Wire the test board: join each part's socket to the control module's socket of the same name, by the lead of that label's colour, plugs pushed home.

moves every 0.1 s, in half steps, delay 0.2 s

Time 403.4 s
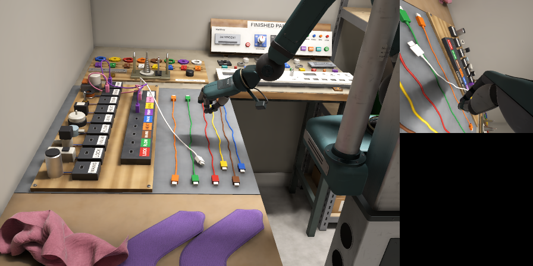C529 R515630514480587545402484488000t515540625i517551625m506544572e596511480

hold
hold
hold
hold
hold
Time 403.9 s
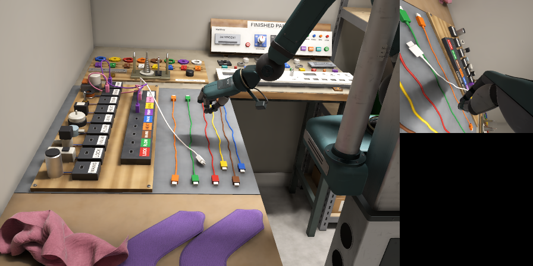C529 R515630514480587545402484488000t515540625i517551625m506544574e596511480

hold
hold
hold
hold
hold
hold
hold
Rt500503499
hold
hold
hold
hold
hold
hold
hold
hold
hold
hold
hold
Ri500502500
hold
hold
hold
hold
hold
hold
hold
hold
Ri500502500
Rt500503499
hold
hold
Rm500500499
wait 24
R502472499498502501500t500501499i500503500
R501446497493504498500t500494499i499510501m500500501
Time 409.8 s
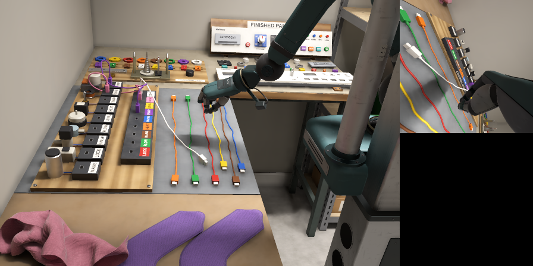C529 R515630514480587545402484488000t515539625i517551625m506544573e596511480

R502444489471518491500t500487500i498520502
R502458478451534484500t500486500i498520501
R501474474444544480500
R502486471444548480500t500496500i499504497
R504492471447552477500
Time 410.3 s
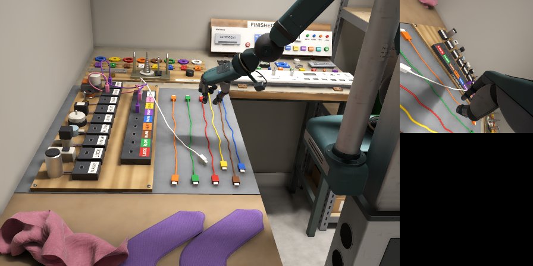C529 R516619510494597524401491509014t515527624i516567628m506544574e606507476

R504494471452554475500
R504494471456558473500t500501500
R505496468459560470500
R507496468465560468500
R507496468470562466500
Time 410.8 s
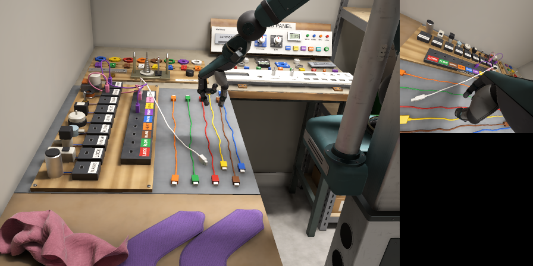C529 R518617500515596476419526553016t515525624i515569625m506544574e602508476

R507496468474564465500
R507496466480564463500
R508496463486564461500
R510494462491564459500
R510494462499562456500t500501500
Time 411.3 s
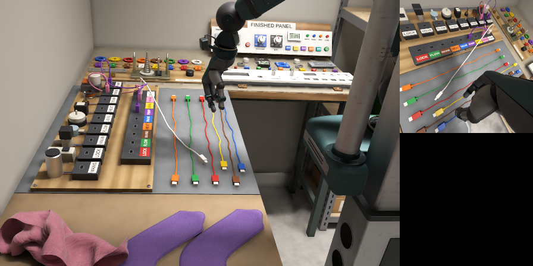C529 R520616491520581445467558574016t515525624i515569625m506544574e596511477

R510494462504562454500
R509494460512560453500
R508492459518556451500
R508492459524554451500
R508492459531550450500
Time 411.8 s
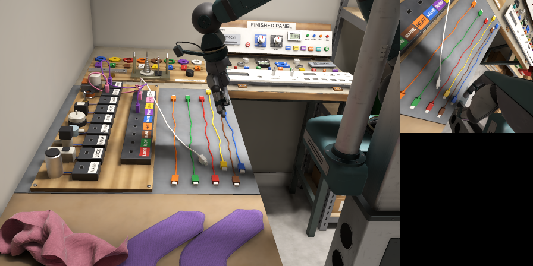C529 R522613478515575436543553573015t515526624i515569625m506544574e582518475

R508492457538546452500
R506492457543540454500
R504494464539530460500
R504496475533520469500
R504498488519512482500
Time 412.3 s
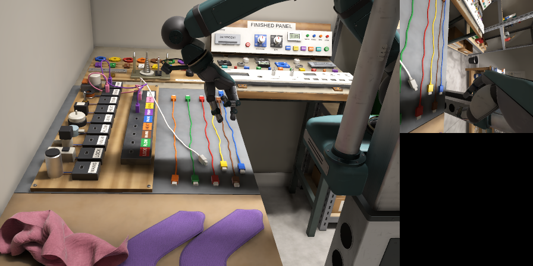C529 R524611467527586455584502555015t515526624i515569625m506544574e569529468

hold
R501500502500500500500
hold
hold
hold
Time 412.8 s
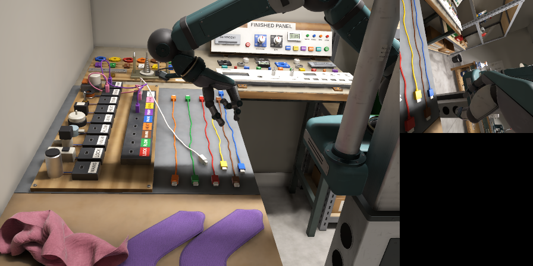C529 R525611465533587464587487548015t515526624i515569625m506544574e566532467

R503500501
hold
hold
hold
B496500500
B485500500
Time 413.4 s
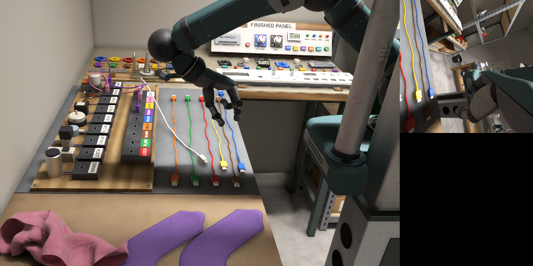C529 R525611465533587464587487548015t515526624i515569625m506544574e566532467

R501500497 B469500500
B455500499
B446500499
B445500499
B448500500
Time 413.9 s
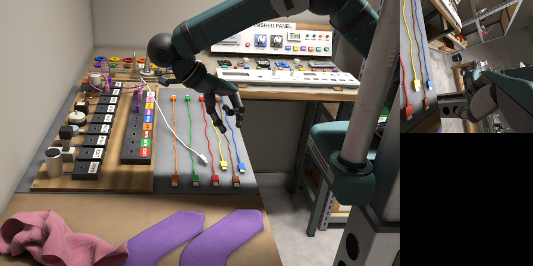C529 R526611454533587463587487548015t515526624i515569625m506544574e567532455

B457500500
B471500500
B487500500
B500500507
B509500520
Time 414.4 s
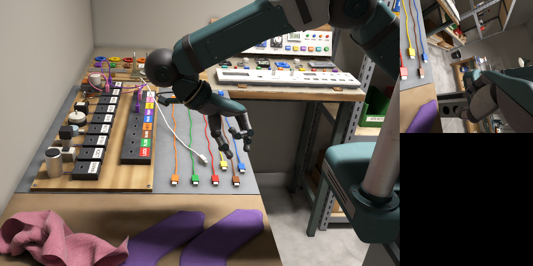C529 R528611428533587464587487548015t515526624i515569625m506544574e569532431

R500500500 B514501537
B518501551
B522501561
R500500500 B525502567
R500500500 B527502573
